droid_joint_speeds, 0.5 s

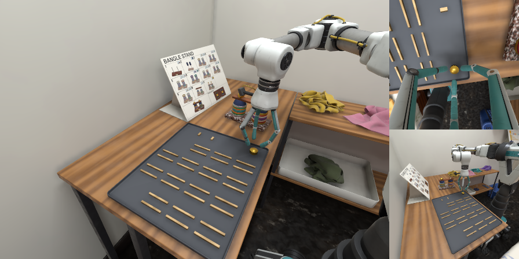R joints 100 63 -98 131 -93 86 16, 367 -196 60, 0 -1 -100, -62 -78 0, 39, tips 0 -26 199, 23 13 199, -22 13 199. Torso joints 253. Camera 270 389 485, 42 -71 -56, -85 -52 1

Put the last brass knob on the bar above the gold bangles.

[-0.13, -0.02, -0.06, -0.02, -0.16, -0.10, 0.02, 0.78, 0.000, 0.000, 0.000, 0.000, 0.000, 0.000, 0.000, 0.000, 0.000, 0.000]
